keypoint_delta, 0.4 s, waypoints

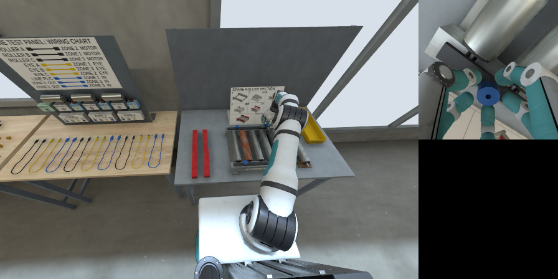R 437 782 725, 0 100 0, -98 0 20, 36, tips 0 -26 147, 25 -8 146, 15 21 147, -16 20 147, -25 -9 146. Base. Camera 886, 0 80 60, 100 0 0

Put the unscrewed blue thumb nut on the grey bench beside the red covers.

R500500500474500458526500542t500500500i500500500m500501500r500500500l500500500 B499500500
